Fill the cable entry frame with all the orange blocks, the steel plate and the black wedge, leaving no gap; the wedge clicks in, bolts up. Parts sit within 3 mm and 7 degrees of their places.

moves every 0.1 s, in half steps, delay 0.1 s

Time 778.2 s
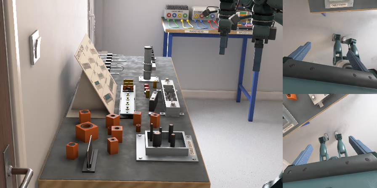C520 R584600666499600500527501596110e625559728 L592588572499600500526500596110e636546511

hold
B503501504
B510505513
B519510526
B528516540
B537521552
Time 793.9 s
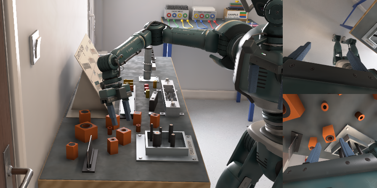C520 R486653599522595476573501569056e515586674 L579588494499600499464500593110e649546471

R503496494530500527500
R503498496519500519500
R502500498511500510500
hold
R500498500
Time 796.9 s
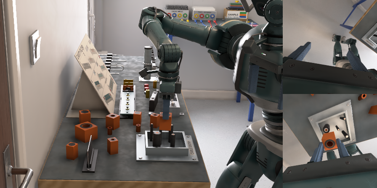C520 R526638581500600500507500600039e511571655 L579588494500600499464500593110e649546471

R524502490500488500500
hold
hold
hold
hold
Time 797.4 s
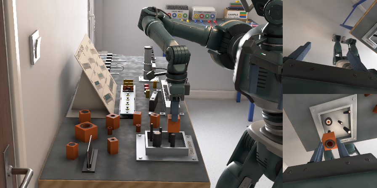C520 R530639579500600500499500600039e510570650 L579588494499600499464500593110e649546471

R503508496
R503516494500498500500
R503528496
R500534500
R500540500
R500538500
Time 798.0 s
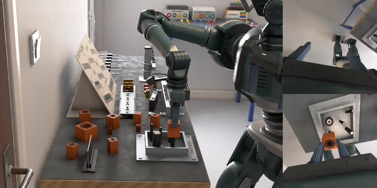C520 R531643578500600500498500600039e509573648 L579588494499600499464500593110e649546471

R500538500
R500538500
R500540500
R500538500
R500528500
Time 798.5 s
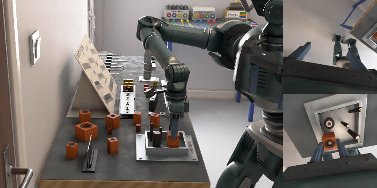C520 R531654578500600500498500600039e508579647 L579588494499600499464500593110e649546471

R500518500500500500510e498504498
R500510500500500500504e501498494
hold
hold
hold
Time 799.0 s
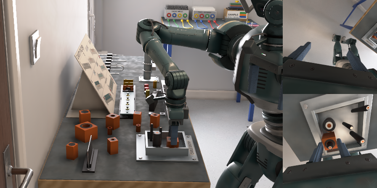C520 R531659578500600500498500600043e508581645 L579588494499600499464500593110e649547472

hold
hold
hold
R498478500
R490456500
R465442501500494500500
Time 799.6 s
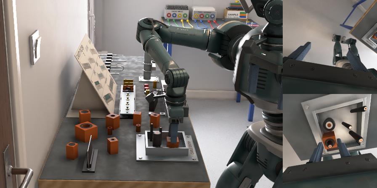C520 R530658578500600500498500600043e508580646 L579588494499600499464500593110e649547472

R441442501500488500500
R419458502500480500500
R405482501500476500500
R399496500500474500500
R396500502500474500503e498506500
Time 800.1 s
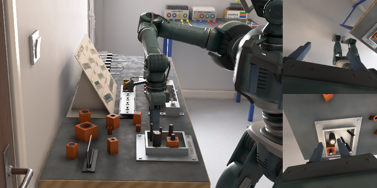C520 R511646578500600500483500599043e509576652 L579588494499600499464500593110e649547472

R396502502500474500500
R398504502500474500500
R403512501500474500500
R413518501500478502500
R443530499500486502500
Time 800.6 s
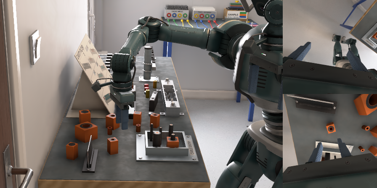C520 R487646579501600500463500593046e508579650 L579588494499600499464500593110e649546471

R472534500
R492524501
hold
hold
hold
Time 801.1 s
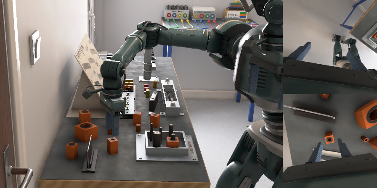C520 R479652579500600500457500590046e508583647 L579588494499600499464500593110e649546471

R502520498500498500500
R503538496500496500494
R503546496500496500500
R500538498
R502522500
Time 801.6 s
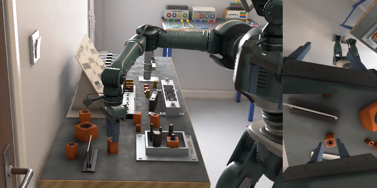C520 R479660578500600500455500589040e508586646 L579588494499600499464500593110e649546471

hold
R500500500
R498500500500500500478
hold
hold
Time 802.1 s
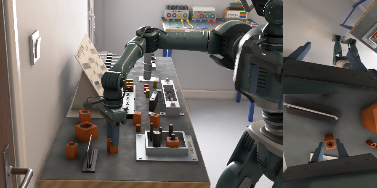C520 R479662578500600500455500589032e507588645 L579588494499600499464500593110e649546471

hold
R502494500
R500472500
R502446500
R511418508e504450515
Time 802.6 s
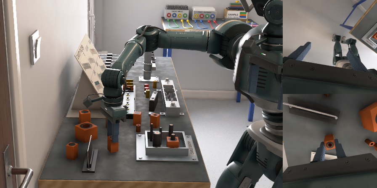C520 R479658578500600500455500589028e508586646 L579588494499600499464500593110e649546471

R524404516500502500500e508442528
R542418527500514500500e512454542
R559444536500526500500
R574472546500534500500
R585492552500536500500
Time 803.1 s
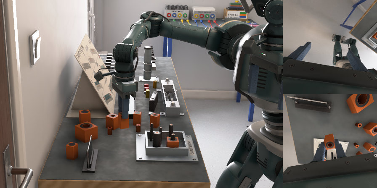C520 R488639583499600499464500593028e510575655 L579588494499600500464500593110e649547471

R593506555500538498500
R591510555500536498500
R574510546500528498500e521498548
R552508532500520500500
R528506514
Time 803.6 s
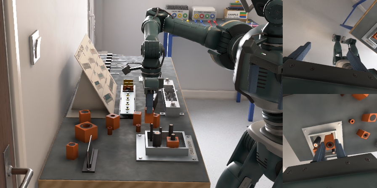C520 R511640598499600499496501600028e516574672 L579588494499600499464500593110e649546471

R510504504500504498500
R500502500
R498500500
hold
R498510500
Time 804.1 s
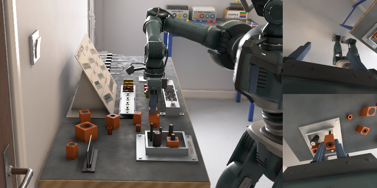C520 R513641599500600499499501600028e517574674 L579588494499600499464500593110e649546471

R496524499
R496536501
R500540500
R500542500
R500544500
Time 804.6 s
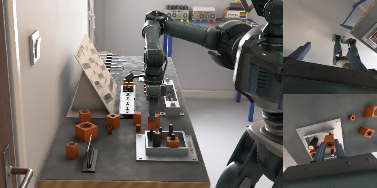C520 R513648599500600500499500600028e516577673 L579588494499600499464500593110e649546471

R500544500
R500540500
R500532500
R500524500500500500510
R500512500500500500504
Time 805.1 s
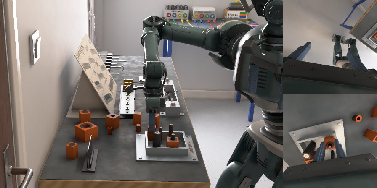C520 R512659599500600500499500600029e514582672 L579588494499600499464500593110e649546471

hold
hold
hold
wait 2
R500478502e503482505
R496454510500500500503
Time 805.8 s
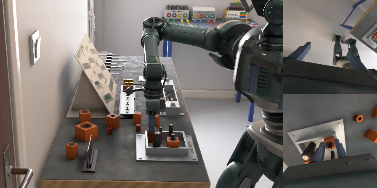C520 R512660599500600500499500600032e514583671 L579588494499600499464500593110e649546471

R489436533500502500500
R483438558500506500503
R475458581500510498500
R471480595502512498503
R468494600502512500500
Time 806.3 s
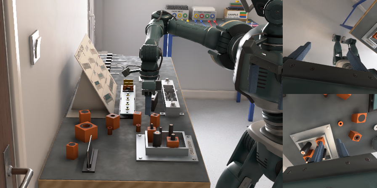C520 R508646613500600499504501600042e522578684 L579588494499600499464500593110e649546471

R468500600502512500504
R470510599500512500500
R474520589500510500500
R483530560502506500500
R492534527
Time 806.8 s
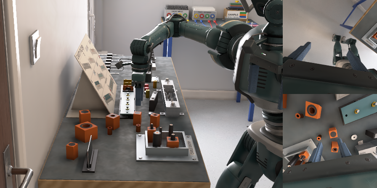C520 R501647636500600499513501599046e538584702 L579588494499600499464500593110e649547471

R497524508
hold
hold
hold
R498522500e495498495
R498542502500500500494e491500493
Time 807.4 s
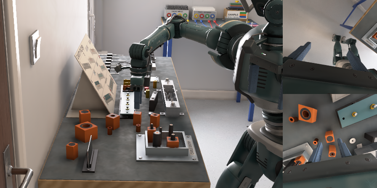C520 R500652640500600500514500599046e540585703 L579588494499600499464500593110e649546471

R498548502e493500495
R500540500e493502495
R500522498e494506497
Re500502500
hold
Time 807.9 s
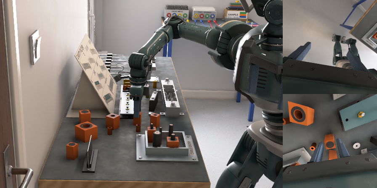C520 R499662640500600500514500599040e538586701 L579588494499600499464500593110e649546471

R500500500500500500478
hold
hold
hold
hold
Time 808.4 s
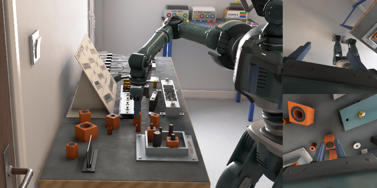C520 R499662640500600500514500599029e538586701 L579588494499600499464500593110e649546471

hold
R500496500
R500474500
R500448498
R504420490
R509404479
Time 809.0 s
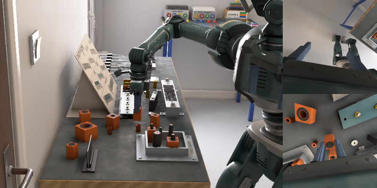C520 R499655640500600500514500599028e539585702 L579588494499600499464500593110e649546471

R521408457500496500500
R533426434500492500500
R542454415500490500500e454466458
R547478406500488500500e444466443
R550492402498488500500e442466430
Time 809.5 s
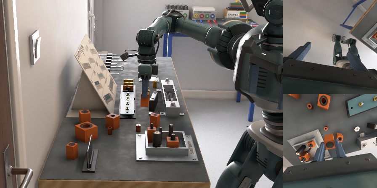C520 R507636624499600500509500600028e533579697 L579588494499600499464500593110e649546471

R550500402498488500500
R547516408498490500500
R541532419498492500500
R526542447498494500500
R512542478
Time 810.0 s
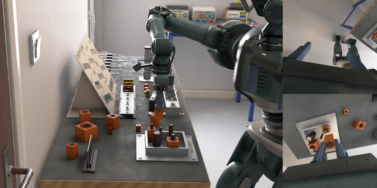C520 R520640601499600500499500600028e518573677 L579588494499600499464500593110e649546471

R503528496
hold
R500502500
R500500500
R500502500
R500508500
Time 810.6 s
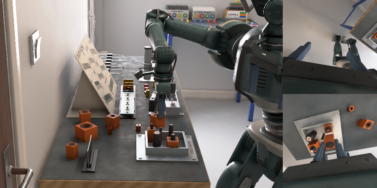C520 R520645599499600499499501600028e516576673 L579588494499600499464500593110e649546471

R500516500
R500526500e497504495
R500534500
R500536500
R500536502
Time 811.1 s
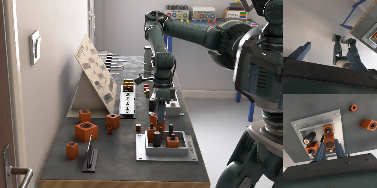C520 R520651599499600499499501600028e515577672 L579588494499600499464500593110e649546471

R500534500
R500532500
R502526500
R500518500502500500510
R500508500502500500504
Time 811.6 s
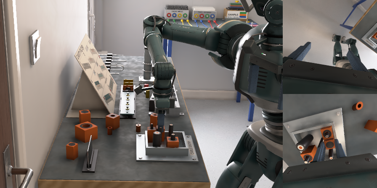C520 R520659599499600500499500600028e514581671 L579588494499600499464500593110e649546471

R500502502500500500500
hold
hold
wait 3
R498478500
R491456503500502500503
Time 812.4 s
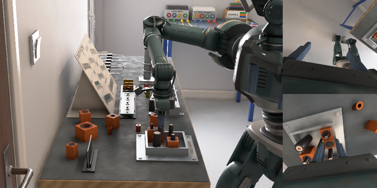C520 R520660600499600500499500600032e514582671 L579588494499600499464500593110e649546471

R475442514500508500500
R457446530500514500507
R439466543500524500500e526484540
R427490551500532500505
R420506558502536500500
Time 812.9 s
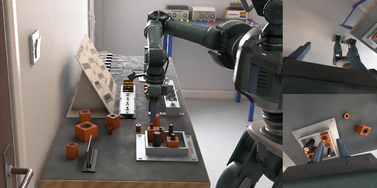C520 R512648605499600500509501600039e519577679 L579588494499600499464500593110e649546471

R417512562502536500505
R415514562500534500500
R416514560500534500504
R416514558500534500500
R421512554502530500500
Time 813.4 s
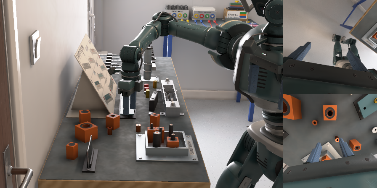C520 R490650621500600500541500591053e524580687 L579588494499600499464500593110e649546471

R439510543502524500500
R459506530500516500500
R479502515500508502500e498496498
R493500505500504502503
hold
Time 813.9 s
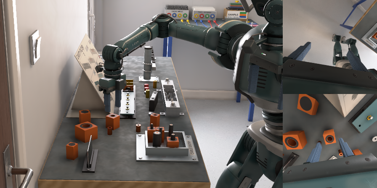C520 R476652631501600500557500582053e524582687 L579588494499600499464500593110e649546471

hold
hold
hold
R500520500
R500540500502500500493
R500546500
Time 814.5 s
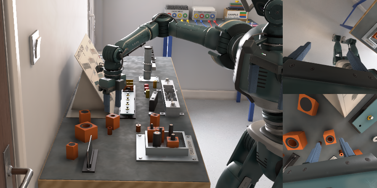C520 R475654631500600500558500582056e523582687 L579588494499600499464500593110e649546471

R500538498
R500522500
hold
hold
R502500500498500500478
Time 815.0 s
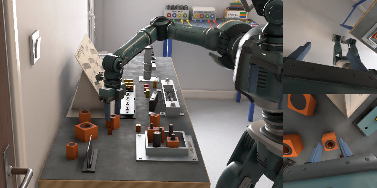C520 R475662631500600501558500582049e522584685 L579588494499600499464500593110e649546471

hold
R500500500
hold
R500496500
R500474500
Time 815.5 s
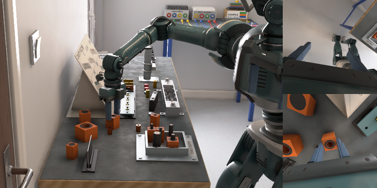C520 R475662631500600500558500582039e522584686 L579588494499600499464500593110e649546471

R500446498
R509420491
R523406485e511464508
R540414474502490500500e511468508
R560436463500478500500e508476503
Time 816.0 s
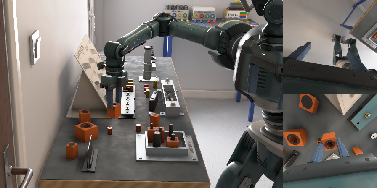C520 R478646629500600500558501582039e524579688 L579588494499600499464500593110e649546471

R578466453500470500500e504484501
R589486447500466498500e498494498
R594500442500466498500e491496491
R596506442498468500500e487492480
R596508442498468500500
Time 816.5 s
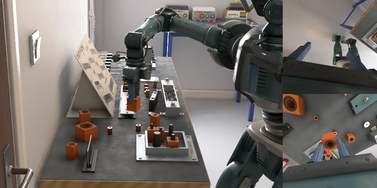C520 R498638617499600500534500594039e525576687 L579588494499600499464500593110e649546471

R596508442498468500500
R592510441500468498500
R588510445500470498500
R570506456498476500500
R549504471498484500500
